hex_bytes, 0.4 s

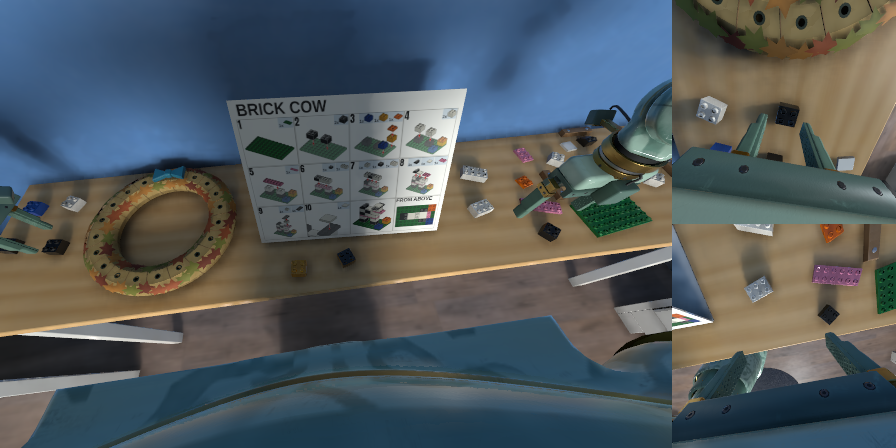R 408 390 245, 0 100 0, 99 0 13, 110. L -650 475 222, 2 100 1, 0 1 -100, 46. Base. Camera 530, 0 88 47, 100 0 0

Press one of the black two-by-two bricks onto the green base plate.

7FA7FF7FE80080080000080482B9457FF7E37E493C800800800
